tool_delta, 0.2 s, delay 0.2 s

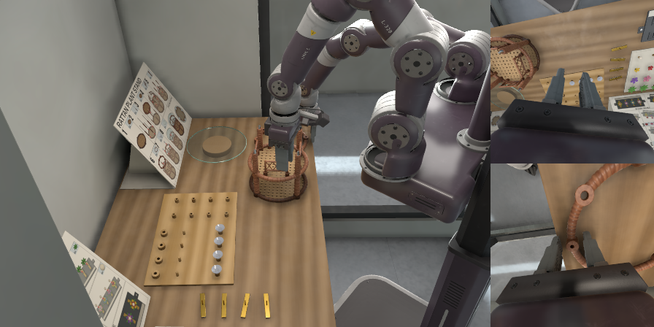R 177 997 1350, 0 100 0, -100 0 0, 39. L 62 700 857, 0 100 -1, -38 0 -92, 29. Base. Camera 1010, -3 63 77, 100 5 0

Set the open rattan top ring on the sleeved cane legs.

R501501500500500500461 L500500500 B500500500
